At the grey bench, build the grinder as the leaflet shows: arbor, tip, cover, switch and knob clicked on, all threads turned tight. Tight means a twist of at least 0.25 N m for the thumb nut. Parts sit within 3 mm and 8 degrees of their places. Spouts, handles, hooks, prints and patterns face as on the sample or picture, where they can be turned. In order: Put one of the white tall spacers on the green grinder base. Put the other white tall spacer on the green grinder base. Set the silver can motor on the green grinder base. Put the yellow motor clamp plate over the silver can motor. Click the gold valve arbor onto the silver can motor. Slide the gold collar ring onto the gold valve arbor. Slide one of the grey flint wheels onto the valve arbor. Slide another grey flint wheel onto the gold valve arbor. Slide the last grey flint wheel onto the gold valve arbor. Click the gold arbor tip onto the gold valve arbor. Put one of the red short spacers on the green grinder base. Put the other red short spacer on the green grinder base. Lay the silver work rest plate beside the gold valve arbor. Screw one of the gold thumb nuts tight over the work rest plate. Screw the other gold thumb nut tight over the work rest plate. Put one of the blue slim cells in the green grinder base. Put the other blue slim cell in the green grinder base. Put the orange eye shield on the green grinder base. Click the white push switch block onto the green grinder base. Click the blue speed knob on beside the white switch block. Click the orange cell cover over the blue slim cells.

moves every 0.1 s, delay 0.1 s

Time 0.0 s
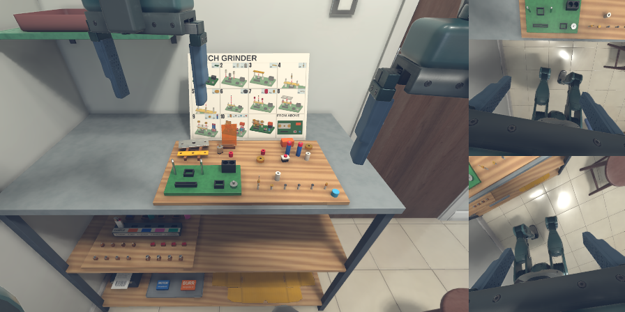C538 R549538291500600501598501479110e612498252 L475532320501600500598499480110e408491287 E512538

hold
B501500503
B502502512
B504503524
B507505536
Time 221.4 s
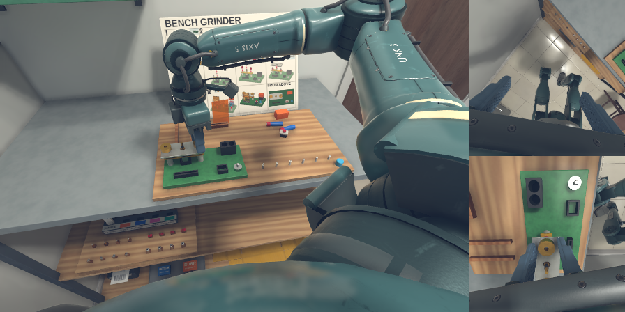C546 R477591345500600501547501412034e552526343 L410529264501600501576499565110e395488191 E460546

R500500500500445500500e500500500
R500500500499445500500
R500500500499445500500
R500500500500445500500
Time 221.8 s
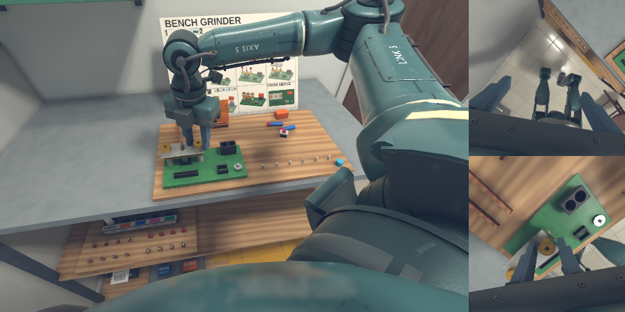C546 R477591345500600500597500475034e552527344 L410529264501600501576499565110e395488191 E460546

R500500500500445500500e500500500
R500500500500445500500
R500500500500445500500
R500500500500445500500
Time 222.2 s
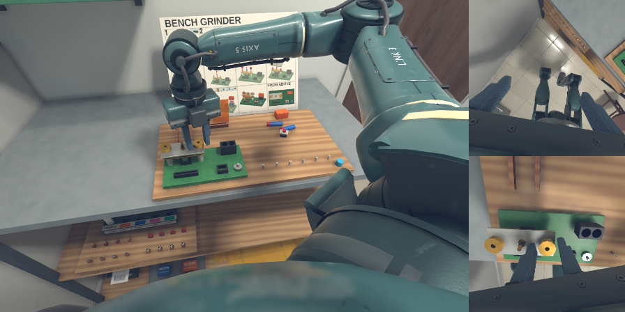C546 R478591345500600500584500554034e553528344 L410529264501600501576499565110e395488191 E460546

R500500500500457500500e500500500
R500500500500479500500
hold
hold
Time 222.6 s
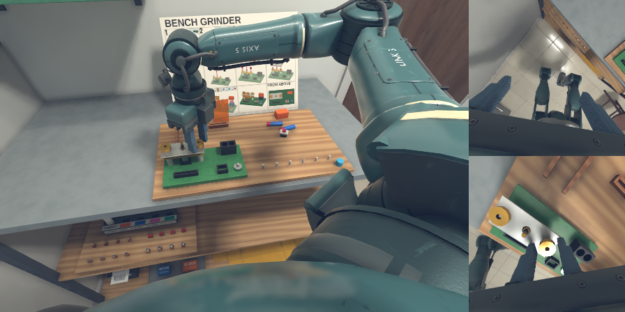C546 R478591345500600500549500587034e553528344 L410529264501600501576499565110e395488191 E460546

R500500500500500500467
hold
hold
hold
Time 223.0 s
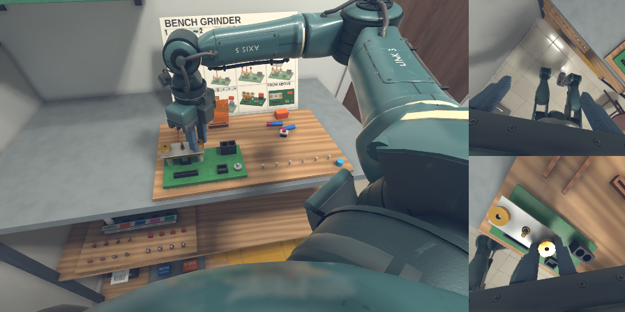C546 R478591345500600501549499587025e553528344 L410529264501600500576499565110e395488191 E460546

R500501500500505500500
R500503500500512500500
R500504500500524500500
R500505499500539500500
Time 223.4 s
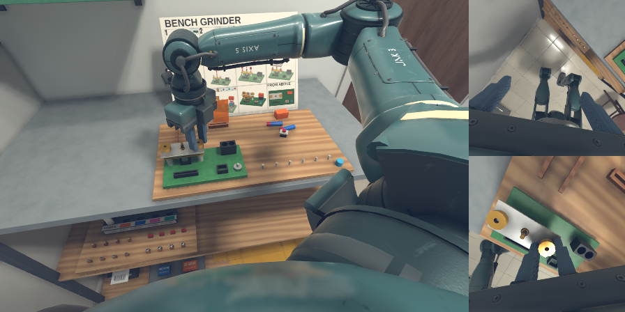C546 R478591345500600501559499581025e553529344 L410529264501600501576499565110e395488191 E460546

R500505499500548500500e500499500
R500505499500550500500e500498500
R500504499500550500500e500499500
R500504499500550500500e500500500
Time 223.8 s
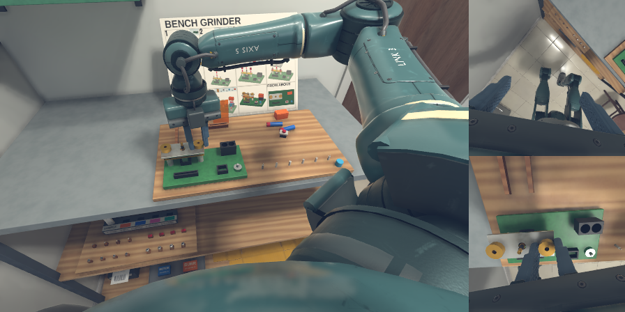C546 R478591345500600501597500525025e552528344 L410529264501600501576499565110e395488191 E460546

R499504499500550500500e499500500
R499504499500551500500e499499500
R499504499500551500500e499499500
R499504499500550500500e499499500
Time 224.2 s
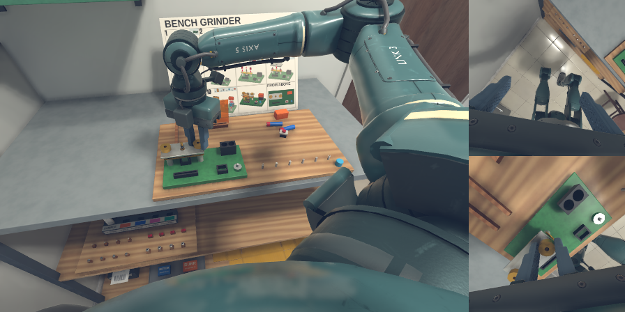C546 R477591345500600501588500452025e552527344 L410529264501600501576499565110e395488191 E460546

R499504499500550500500e499499500
R499504499500551500500e499499500
R499504499500551500500e499499500
R499504499500551500500e499499500
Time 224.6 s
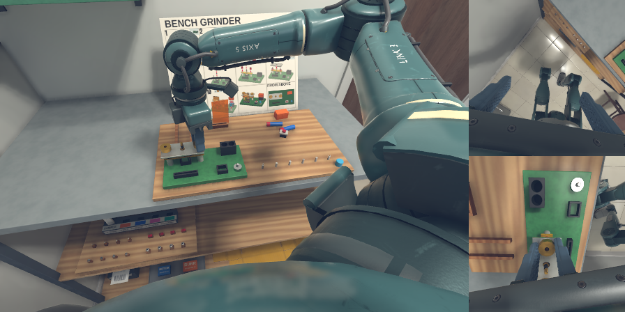C546 R477591345500600501533501406025e552526343 L410529264501600501576499565110e395488191 E460546

R499504499500552500500e499499500
R499504499500552500500e499499500
R499504499500552500500e499499500
R499504500500553500500e498498500
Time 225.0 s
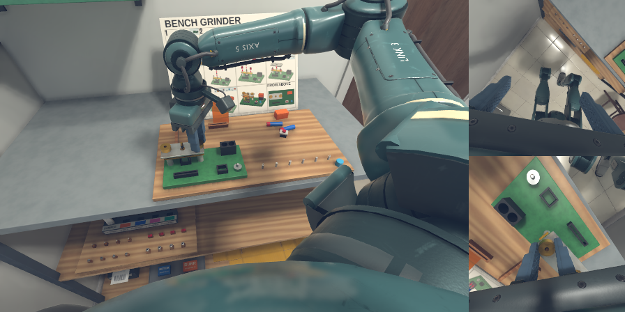C546 R477591345500600501463501407025e552526343 L410529264501600501576499565110e395488191 E460546

R501504499499543500500e499499500
R501504498499523500500
hold
hold
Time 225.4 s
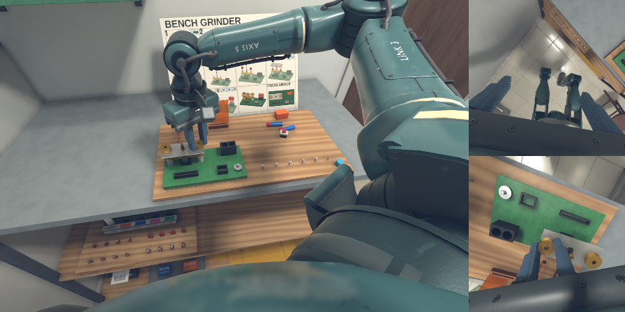C546 R477591345499600501426500432023e552525343 L410529264501600501576499565110e395488191 E460546

R501502498
R501500498499504499511
hold
hold
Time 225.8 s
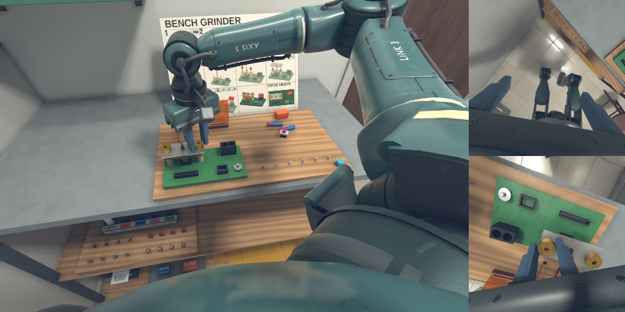C546 R477591345500600501425501434033e552525343 L410529264501600500576499565110e395488191 E460546

hold
hold
hold
R500492500
R501484501
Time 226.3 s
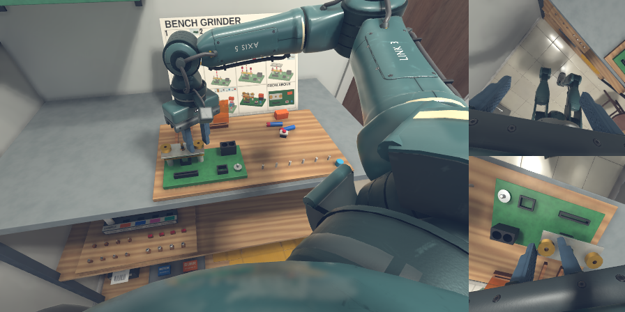C546 R477591345500600500424500435034e552525343 L410529264501600501576499565110e395488191 E460546

R507484506500496500500
R516489513500491499490
R525494521500487498500
R533497527500485497500
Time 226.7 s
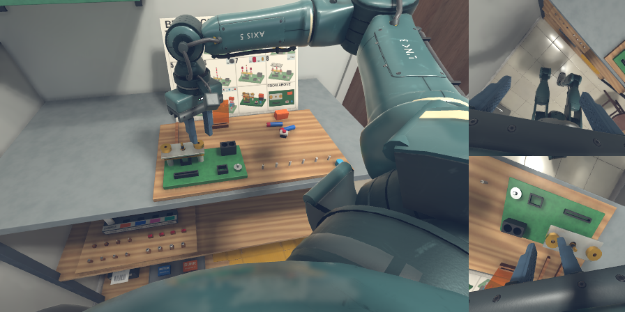C546 R481585347501600500428501431032e556524342 L410529264501600501576499565110e395488191 E460546

R536500530500483496500
R536503530499483496500e521504494
R537506529499483496500e521504493
R537506529499482496500
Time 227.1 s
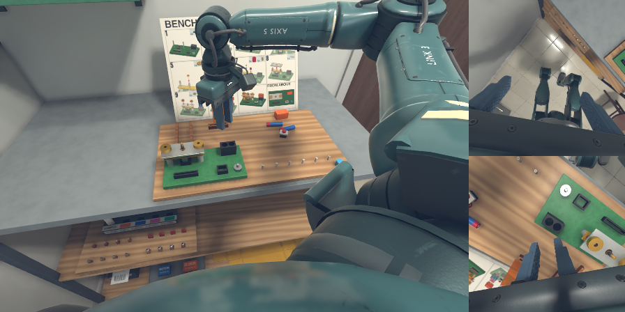C546 R496585360506600500447503415024e565526340 L410529264501600501576499565110e395488191 E460546

R536507529499482496500
R536510530499483497500
R535512529499483497500
R534514528498483496500
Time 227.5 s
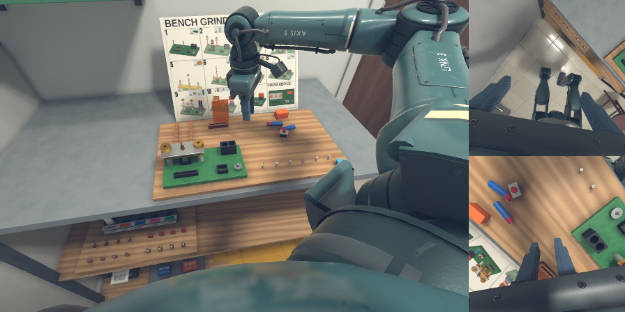C546 R512588372511599501470504405024e573529338 L410529264501600501576499565110e395488191 E460546

R532518526498483496500
R528522523498484497500
R518521515498488498500
R509517508499492498500
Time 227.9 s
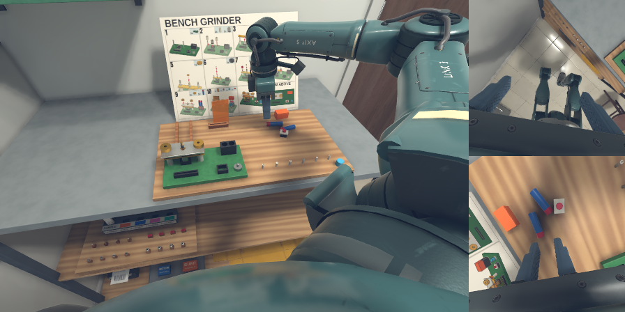C546 R526596384516599500495501400024e576532337 L410529264501600501576499565110e395488191 E460546

R503511503e498500501
R500506500e499497500
R499502500
hold
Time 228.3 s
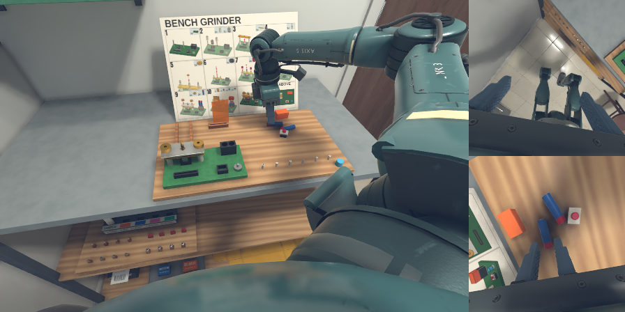C546 R529601386518598501502500400024e575533337 L410529264501600501576499565110e395488191 E460546

R500500500500499500500
hold
R500500500500500500500
R500501500
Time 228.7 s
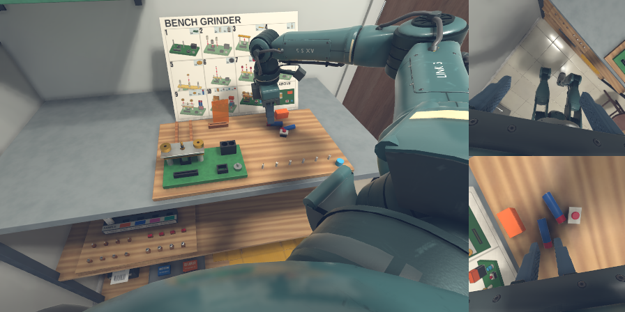C546 R528601386518598501503500400024e575532337 L410528264501600501576499565110e395488191 E460546

R500505500
R500509499
R500511499500499500500
R500511500
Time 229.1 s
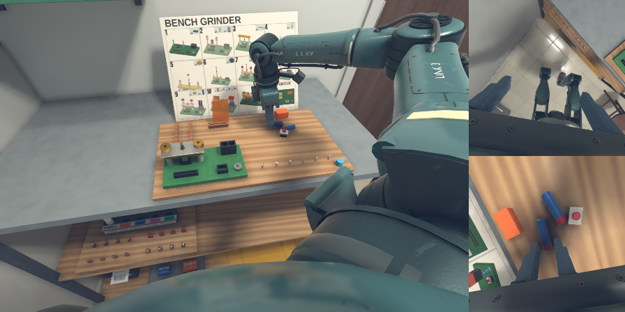C546 R528604386518598501503500400024e575533337 L410528264501600501576499565110e395488191 E460546

R500508500
R500504500
hold
hold
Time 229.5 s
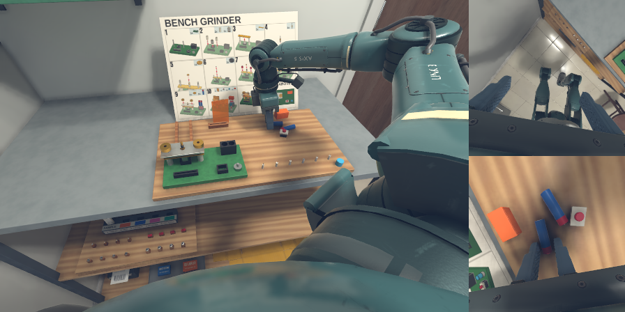C546 R529606386518598501504500400024e574534337 L410529264501600501576499565110e395488191 E460546

R500500500500500500476
hold
hold
hold
hold
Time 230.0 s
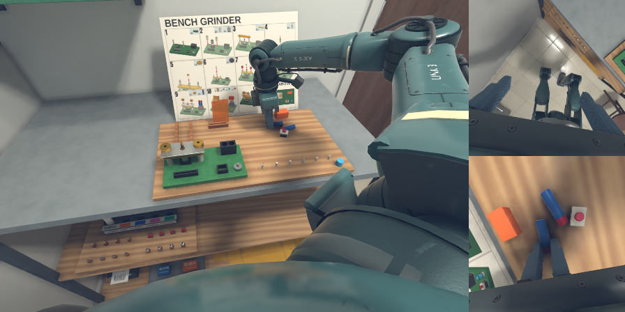C546 R529606386518598501504500400013e574534337 L410529264501600501576499565110e395488191 E460546

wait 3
R500497500
R500493500
R499491500499499503500
R498489499497498507500
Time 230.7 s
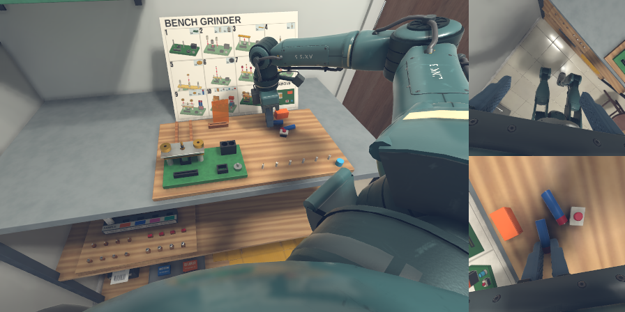C546 R528605386517599501504500400013e575534337 L410529264501600500576499565110e395488191 E460546

R497486497496497511500
R495482495494497514500
R492481492494497515500
R490482490494496516500
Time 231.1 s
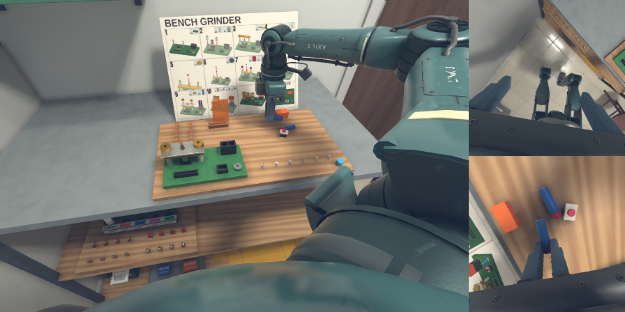C546 R527598384500600494509494401013e579534335 L410528264501600501576499565110e395488191 E460546

R488484488494496517500
R486485488494496517500
R485487486494496517500
R485489485494497517500
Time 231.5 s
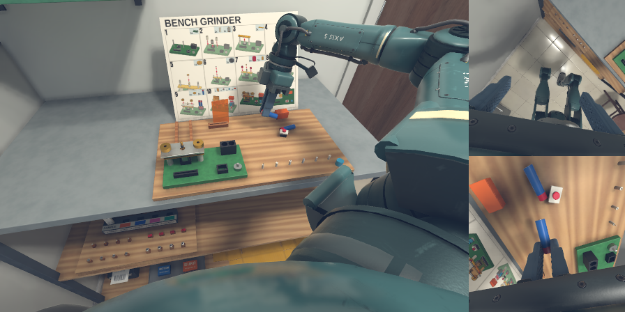C546 R521591379476596485517489402013e585535331 L410528264501600500576499565110e395488191 E460546

R485490485494497517500
R485490485495497517500
R484491485495497518500
R484492485495497518500
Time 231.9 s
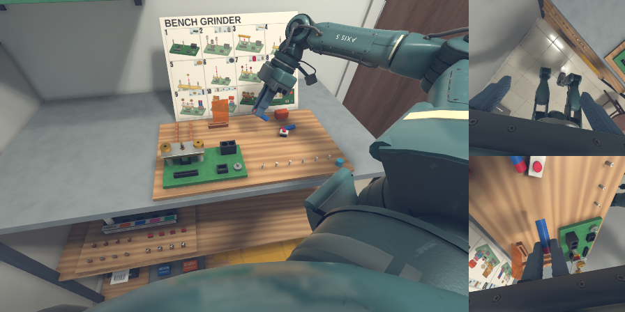C546 R514587372453585476525487404013e589537328 L410529264501600500576499565110e395488191 E460546

R484493485496497518500
R484493484496497518500
R484493484496497518500
R484494484496498518500
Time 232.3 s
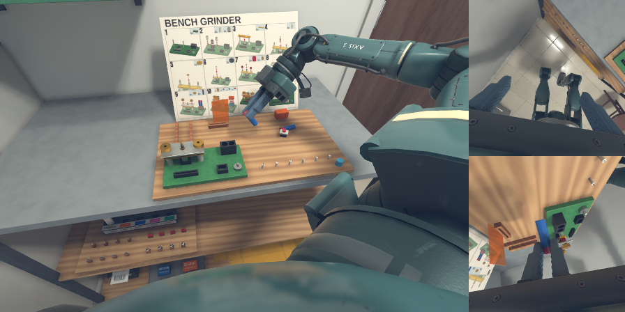C546 R507584366434568469533489406013e592538326 L410528264501600501576499565110e395488191 E460546

R484496483496498518500
R484496484497498518500
R483497484497498518500
R483498484496499518500
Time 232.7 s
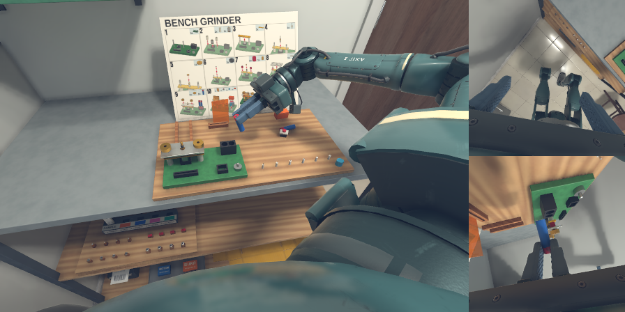C546 R500582359419546464538494408013e594540324 L410529264501600501576499565110e395488191 E460546

R484500484496499517500
R486502486497500516500
R489504489498500513500
R493505494499500509500
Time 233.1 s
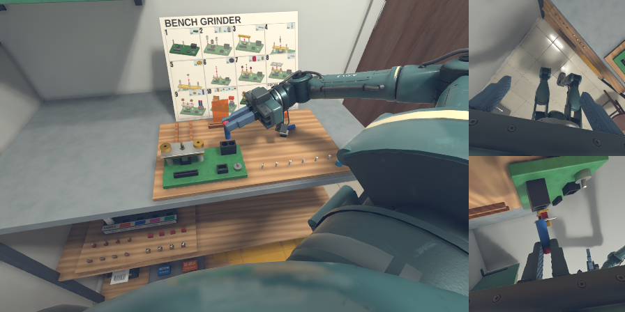C546 R494583352411523461540499408013e593541325 L410529264501600501576499565110e395488191 E460546

R497505498
R500504499500500501500
R501503499
R500502500
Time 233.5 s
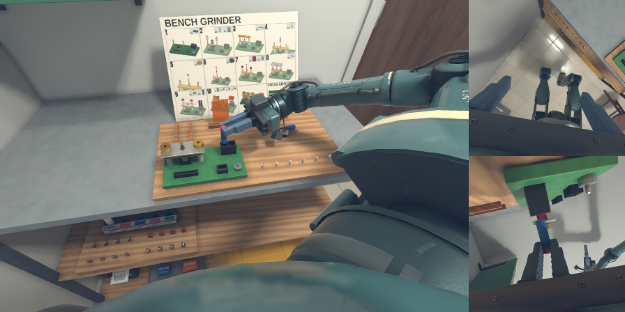C546 R492584351410518461540501408013e592542326 L410529264501600501576499565110e395488191 E460546

hold
hold
hold
R500503500
R500505501
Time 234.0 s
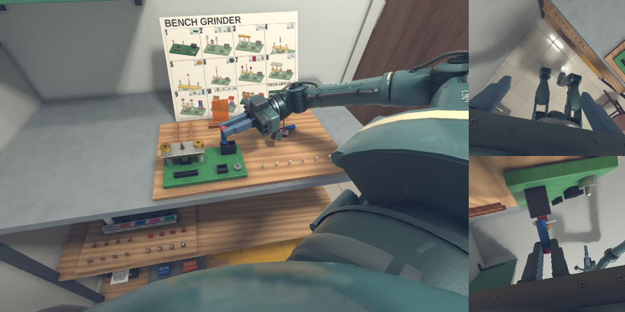C546 R492585351410518461540501408013e592542326 L410529264501600501576499565110e395488191 E460546

R500504501
R500502501
R500503501500500500500
hold
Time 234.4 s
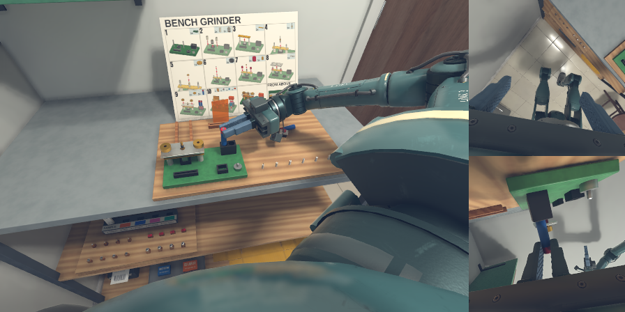C546 R492586351410517461540501408013e591542327 L410529264501600501576499565110e395488191 E460546

hold
R502503500
R503503500
hold
hold
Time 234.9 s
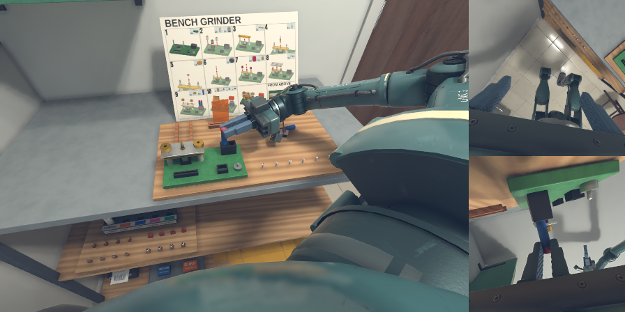C546 R493586351410517461540502408013e591542327 L410529264501600501576499565110e395488191 E460546

hold
hold
R500506500
R500513500e495500505
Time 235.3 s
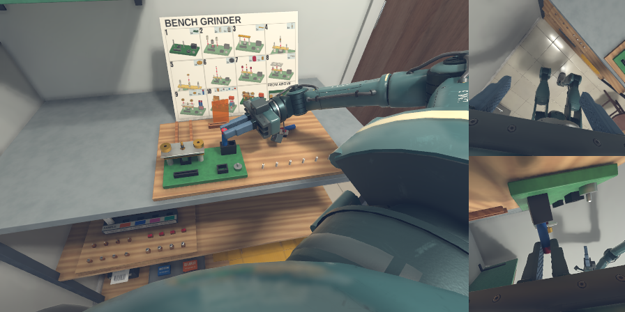C546 R493587351410518461540501408013e591542327 L410529264501600501576499565110e395488191 E460546

R499516500e492500507
R499514500
R499510500
R500505500500500500510
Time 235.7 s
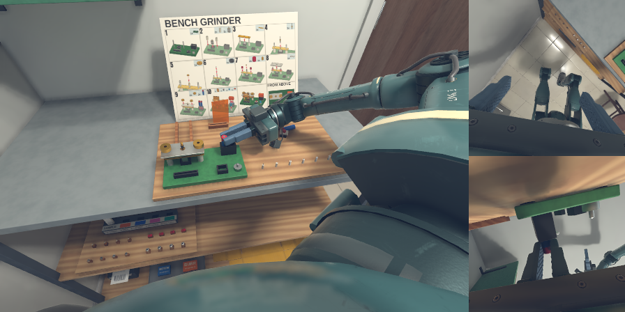C546 R493593351410518461540501408013e588543329 L410529264501600501576499565110e395488191 E460546

hold
hold
hold
hold
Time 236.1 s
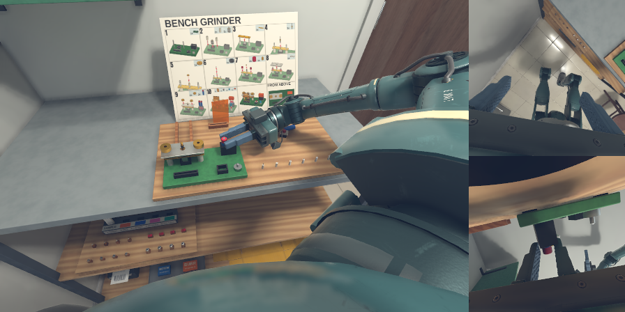C546 R493594351410518461540501408023e588543329 L410529264501600501576499565110e395488191 E460546

hold
R500496500
R500491500
R500485500
R501482500501500499500
R505484503502500495500
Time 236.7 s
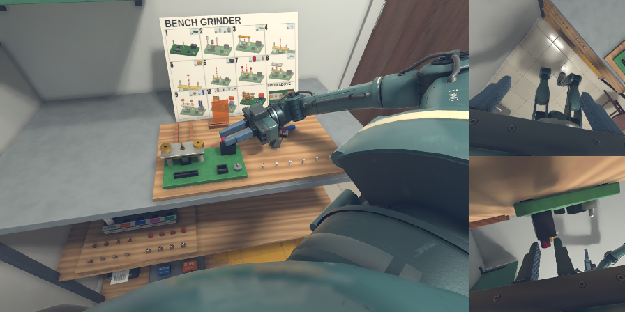C546 R492591351410518461540501408023e589543328 L410529264501600500576499565110e395488191 E460546

R510489506504500490500
R516494509506500486500
R520496511507500483500
R521498512507500482500
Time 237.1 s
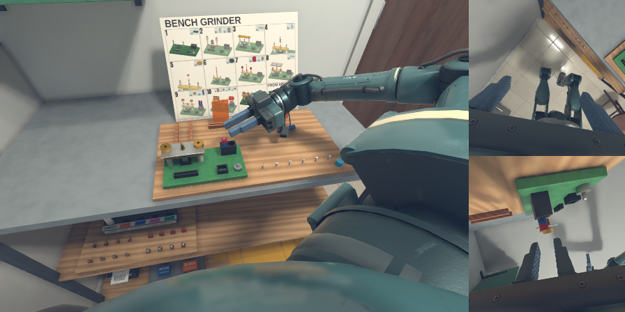C546 R497585354413532462540501408023e594541324 L410529264501600500576499565110e395488191 E460546

R521500513507500482500
R522501513507499482500
R522501513507499482500
R522502512508500482500
